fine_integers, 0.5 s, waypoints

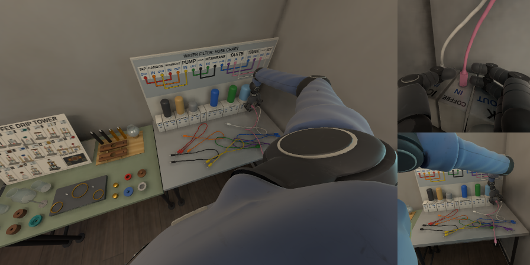R 619 -997 54, -5 -31 -95, 25 92 -31, 27, tips 0 -26 159, 15 24 160, -15 23 160. Base. Head -34 52. Camera 118 -55 905, 51 -35 -79, -57 -82 0
61919,-99748,5362,-4075,-30637,4994,2720,0,-2614,15865,1517,2381,15982,-1517,2330,16019,0,0,0,-6011,9014

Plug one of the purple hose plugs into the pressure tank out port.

54926,-96002,10064,-4453,-30612,4636,2614,0,-2550,15826,1517,2338,15953,-1517,2353,16025,-10,3,-4,-6007,9014
